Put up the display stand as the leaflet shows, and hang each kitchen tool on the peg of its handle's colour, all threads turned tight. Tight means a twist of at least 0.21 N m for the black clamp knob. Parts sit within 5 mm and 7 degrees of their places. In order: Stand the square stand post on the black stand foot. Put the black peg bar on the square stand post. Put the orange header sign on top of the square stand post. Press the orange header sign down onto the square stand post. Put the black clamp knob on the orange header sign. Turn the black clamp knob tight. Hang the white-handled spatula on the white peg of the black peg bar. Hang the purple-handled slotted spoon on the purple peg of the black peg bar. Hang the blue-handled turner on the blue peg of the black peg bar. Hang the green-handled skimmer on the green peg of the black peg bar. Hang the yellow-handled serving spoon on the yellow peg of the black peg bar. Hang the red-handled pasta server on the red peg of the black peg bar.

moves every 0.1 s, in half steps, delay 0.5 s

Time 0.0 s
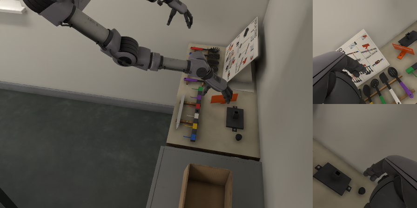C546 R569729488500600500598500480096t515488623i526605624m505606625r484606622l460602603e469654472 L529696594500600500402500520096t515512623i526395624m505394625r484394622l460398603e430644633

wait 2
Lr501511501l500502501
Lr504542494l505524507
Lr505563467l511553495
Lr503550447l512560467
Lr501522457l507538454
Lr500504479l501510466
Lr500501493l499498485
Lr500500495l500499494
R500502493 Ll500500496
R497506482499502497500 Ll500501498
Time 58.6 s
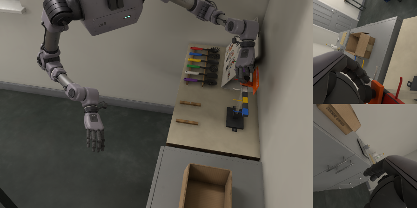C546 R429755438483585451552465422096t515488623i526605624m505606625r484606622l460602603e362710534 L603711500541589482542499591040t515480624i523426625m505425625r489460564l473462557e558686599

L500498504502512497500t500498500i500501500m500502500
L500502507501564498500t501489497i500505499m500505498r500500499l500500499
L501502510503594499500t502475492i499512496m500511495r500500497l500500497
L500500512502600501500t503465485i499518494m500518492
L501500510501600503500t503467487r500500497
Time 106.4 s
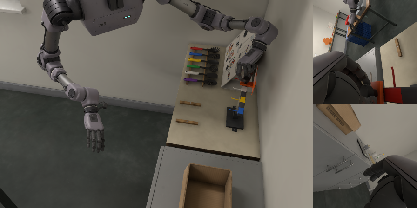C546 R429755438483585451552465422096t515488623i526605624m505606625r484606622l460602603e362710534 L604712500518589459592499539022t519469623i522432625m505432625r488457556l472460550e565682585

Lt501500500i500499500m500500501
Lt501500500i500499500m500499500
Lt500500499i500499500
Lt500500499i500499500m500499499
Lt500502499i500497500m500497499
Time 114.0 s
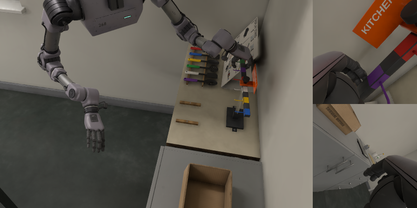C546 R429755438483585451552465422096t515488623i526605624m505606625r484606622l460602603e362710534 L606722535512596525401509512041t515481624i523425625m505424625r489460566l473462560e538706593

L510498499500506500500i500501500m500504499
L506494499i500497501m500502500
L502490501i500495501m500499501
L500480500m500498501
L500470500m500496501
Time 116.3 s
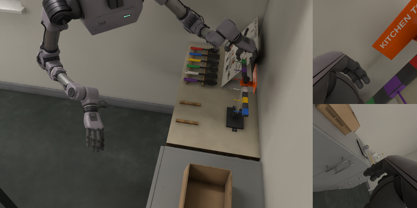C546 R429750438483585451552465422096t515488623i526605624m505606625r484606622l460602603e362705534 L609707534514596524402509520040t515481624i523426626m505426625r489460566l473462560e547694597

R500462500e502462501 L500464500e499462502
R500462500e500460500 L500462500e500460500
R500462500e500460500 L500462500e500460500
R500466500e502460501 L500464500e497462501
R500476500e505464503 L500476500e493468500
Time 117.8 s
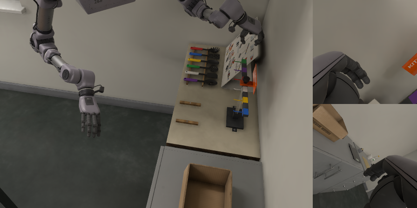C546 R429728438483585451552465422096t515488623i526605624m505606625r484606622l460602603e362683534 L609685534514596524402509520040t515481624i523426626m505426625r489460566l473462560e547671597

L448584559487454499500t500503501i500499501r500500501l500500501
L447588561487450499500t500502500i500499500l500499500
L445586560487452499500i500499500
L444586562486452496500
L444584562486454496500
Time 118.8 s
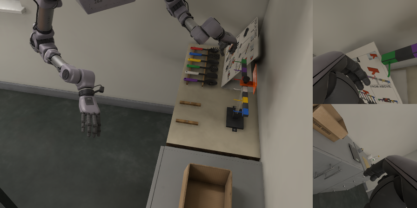C546 R429728438483585451552465422096t515488623i526605624m505606625r484606622l460602603e362683534 L587720558505599510412509454032t515477624i523429625m505429625r489460566l473462559e519680613

L439578558488456492500
L440574557488456492500
L445566548493460493500
L456554539494468494500
L466542531494476494500
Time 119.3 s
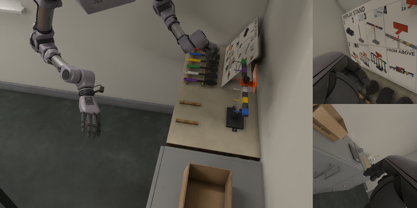C546 R429728438483585451552465422096t515488623i526605624m505606625r484606622l460602603e362683534 L571743574508600501442506419032t515477624i523429625m505429625r489460566l473462559e501681617

L480524520497486498500
L491512511498492499500
L497504505
L497502501
hold
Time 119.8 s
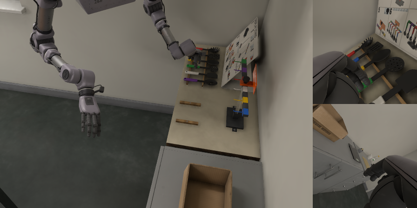C546 R429728438483585451552465422096t515488623i526605624m505606625r484606622l460602603e362683534 L556761587516599497474501403033t515477624i523429625m505429625r489460566l473462559e491681618

hold
L503508499
L504520498
L506538494
L509548494
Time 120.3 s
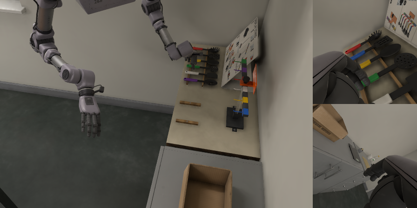C546 R429728438483585451552465422096t515488623i526605624m505606625r484606622l460602603e362683534 L554764590517598497480500402033t515477624i523429625m505429625r489460566l473462559e490681618

L510546495
L508536498t500499500i500502500m500501500
L506524499502500501500t500497500
L503514499t501485497i499508498m500506498r500500498l500500498
L501506498t500498500i500501500m500502500r500500499l500501500
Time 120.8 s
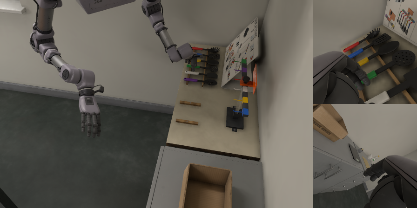C546 R429728438483585451552465422096t515488623i526605624m505606625r484606622l460602603e362683534 L555770589517599497480500402033t515477624i523429625m505429625r489460566l473462559e491683613

Lt501492498i500505499m500504499r500500499l500500499
Lt499506502i500497501m500499502r500500501l500500501
Lt500501501i500501500m500501501
Lt499500502i500503501m500503501
Lt500496500m500505500
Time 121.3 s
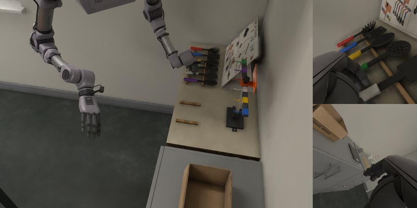C546 R429728438483585451552465422096t515488623i526605624m505606625r484606622l460602603e362683534 L557778588517599498480501402020t515469623i522435625m505433624r489460565l473462558e493686609

Lt500495500i500505500m500505500
Lt500494500i499506500m500505500
Lt500499500i500502500m500501500
Lt502484495i499508497m500507497r500500499l500500499
Lt504469486i499516493m500514493r500500497l500500497
Lt506459478i498521490m500519489
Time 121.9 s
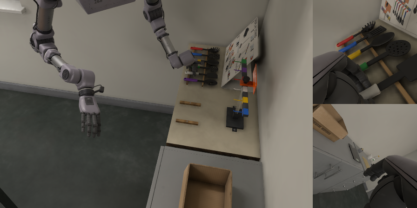C546 R429728438483585451552465422096t515488623i526605624m505606625r484606622l460602603e362683534 L557778588517599498480501402017t515469625i522437626m505437625r489460566l473462559e493686609

Lt505461479r500500497
Li498523490m500520489r500500497l500500498
Ll500500498
Lr500500497l500500498
Ll500499498
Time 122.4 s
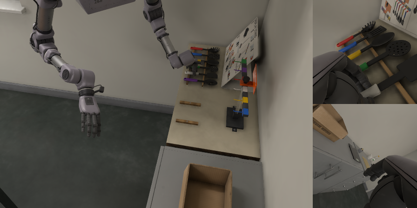C546 R429728438483585451552465422096t515488623i526605624m505606625r484606622l460602603e362683534 L557778588517599498480501402012t515466624i522439626m505439625r489460564l473462557e493686609

Lt507461479r500499497l500499498
L500498500
L500492500r500499498l500499498
L500478500501500498500
L502464497502502497500
L508456488506510494500r500499499l500499499
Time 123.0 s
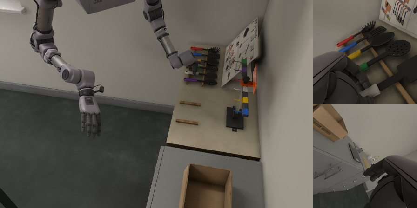C546 R429728438483585451552465422096t515488623i526605624m505606625r484606622l460602603e362683534 L557778588517599498480501402012t514465624i522439625m505439625r489460559l473462554e493686609

L514452478512522489500
L515454465519532486500
L519458452525542483500
L521464445530548483500
L520470439531550484500
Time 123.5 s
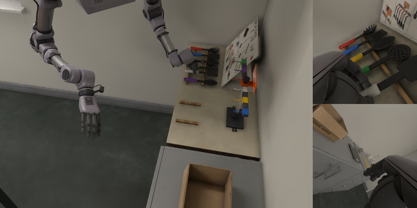C546 R429728438483585451552465422096t515488623i526605624m505606625r484606622l460602603e362683534 L557772588518598499478503402012t514465624i522439625m505439625r488459557l472461551e491684612

L517474437533550486500
L515476436534550488500
L515478436535550489500
L516478434536550488500
L516480434536548488500
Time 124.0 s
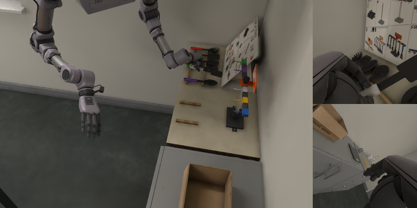C546 R429728438483585451552465422096t515488623i526605624m505606625r484606622l460602603e362683534 L563760577533594511447528420012t514465624i522439625m505439625r488458556l472460551e485687605

L515482436537548490500
L515482436537548490500
L513482435538548489500
L513484435537546486500
L513484435537546486500
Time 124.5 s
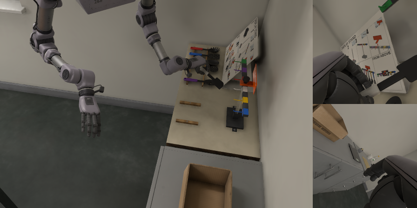C546 R429728438483585451552465422096t515488623i526605624m505606625r484606622l460602603e362683534 L568753559551583522424555466011t514465624i522439625m505439625r488458556l472460551e484689598

L515484436540546485500
L514486438540546485500
L515486436539544484500
L515486436540544483500
L513486435541544481500
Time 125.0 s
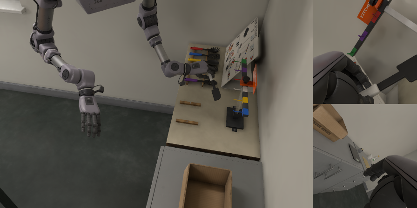C546 R429728438483585451552465422096t515488623i526605624m505606625r484606622l460602603e362683534 L572747541569568524428566522011t514465624i522439625m505439625r488458556l472460551e487690596

L514486438538542482500
L515486436541542481500
L515486439541540481500
L515486436542540479500
L515486436540538478500
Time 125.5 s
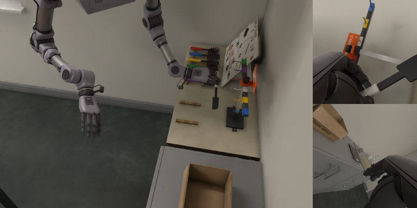C546 R429728438483585451552465422096t515488623i526605624m505606625r484606622l460602603e362683534 L577742523587547515458556571011t514465624i522439625m505439625r488458556l472460551e495690596

L515486443536534480500
L512488451532530483500
L509490463525522487500
L507494478517512492500
L503496488509506496500
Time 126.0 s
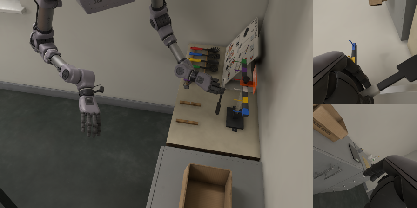C546 R429728438483585451552465422096t515488623i526605624m505606625r484606622l460602603e362683534 L580738505596527494499525597011t514465624i522439625m505439625r488458556l472460551e506690595

L500498496503504499500
hold
hold
hold
L503500499
